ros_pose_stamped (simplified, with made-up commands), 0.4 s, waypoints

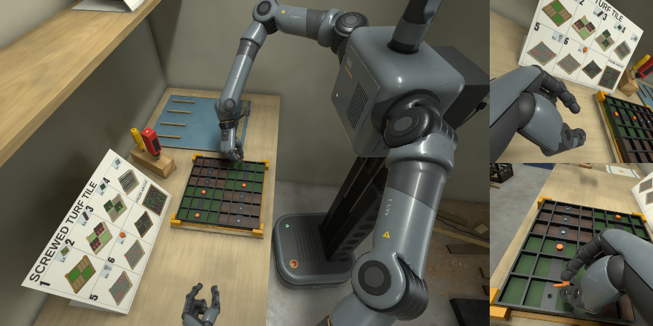R 435 -101 948, -43 10 -90, 39 92 -8, 0, tips 16 36 123, 24 57 124, 6 45 63, -14 43 56. L 543 404 1009, -16 -90 -41, -98 10 18, 11, tips 17 -27 123, 25 -65 125, 6 -44 75, -13 -40 67. Base. Camera 448 561 1726, -3 -63 -77, -100 5 0
right_pose: {position: {x: 0.4351, y: -0.1014, z: 0.9484}, orientation: {x: -0.201, y: -0.953, z: -0.007, w: 0.227}}
right_gripper: {position: 0.0000}
right_thumb: {thumb_x: 0.0160, thumb_y: 0.0361, thumb_z: 0.1228}
right_index: {index_x: 0.0244, index_y: 0.0567, index_z: 0.1240}
right_middle: {middle_x: 0.0056, middle_y: 0.0447, middle_z: 0.0631}
right_ring: {ring_x: -0.0136, ring_y: 0.0429, ring_z: 0.0560}
left_pose: {position: {x: 0.5428, y: 0.4036, z: 1.0088}, orientation: {x: 0.598, y: -0.587, z: 0.307, w: 0.450}}
left_gripper: {position: 0.0110}
left_thumb: {thumb_x: 0.0168, thumb_y: -0.0272, thumb_z: 0.1233}
left_index: {index_x: 0.0252, index_y: -0.0653, index_z: 0.1249}
left_middle: {middle_x: 0.0056, middle_y: -0.0440, middle_z: 0.0746}
left_ring: {ring_x: -0.0131, ring_y: -0.0405, ring_z: 0.0667}
base: {forward: 0.0000, left: 0.0000, turn_left: 0.000}

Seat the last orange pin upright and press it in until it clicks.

right_pose: {position: {x: 0.4336, y: -0.1242, z: 0.9493}, orientation: {x: -0.222, y: -0.958, z: -0.001, w: 0.184}}
right_thumb: {thumb_x: 0.0185, thumb_y: 0.0458, thumb_z: 0.1198}
right_index: {index_x: 0.0234, index_y: 0.0476, index_z: 0.1205}
right_middle: {middle_x: 0.0056, middle_y: 0.0447, middle_z: 0.0630}
right_ring: {ring_x: -0.0135, ring_y: 0.0429, ring_z: 0.0559}
left_pose: {position: {x: 0.5430, y: 0.4038, z: 1.0087}, orientation: {x: 0.598, y: -0.587, z: 0.307, w: 0.450}}
left_thumb: {thumb_x: 0.0162, thumb_y: -0.0264, thumb_z: 0.1231}
left_index: {index_x: 0.0253, index_y: -0.0658, index_z: 0.1248}
left_middle: {middle_x: 0.0056, middle_y: -0.0440, middle_z: 0.0739}
left_ring: {ring_x: -0.0131, ring_y: -0.0405, ring_z: 0.0668}
